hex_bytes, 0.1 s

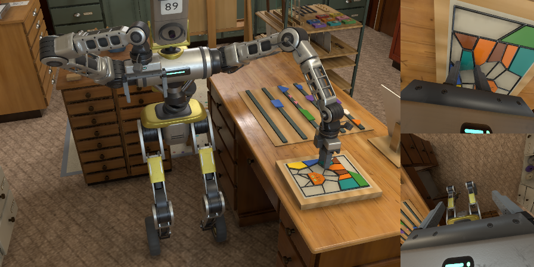R -204 580 1151, 0 100 0, -98 0 -22, 110. L 412 885 1157, 0 100 0, 15 0 -99, 32. Base. Camera 931, -3 54 84, 100 5 0

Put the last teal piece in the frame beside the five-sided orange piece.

8008008008008008000007FF7FF8088008008009D5800800800
